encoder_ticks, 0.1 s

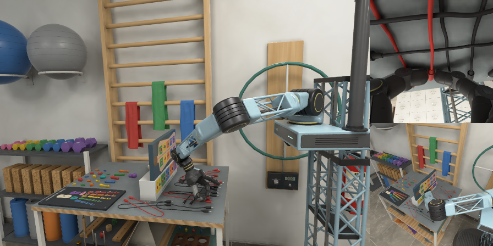R joints -42 90 -59 100 -106 -83 -117, 559 31 808, -50 12 -86, -39 -92 9, 8, tips 0 -17 158, 30 125 157, 0 14 160, -30 125 156. Torso joints 665. Camera 542 1210 1394, 10 -98 -15, -99 -10 -4
1565,3068,1380,3180,843,1109,718,8,0,-17,158,30,125,157,0,14,160,-30,125,156,665

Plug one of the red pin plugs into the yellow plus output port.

1565,3071,1380,3177,841,1109,722,1,0,-16,158,30,125,157,0,11,160,-30,125,156,664
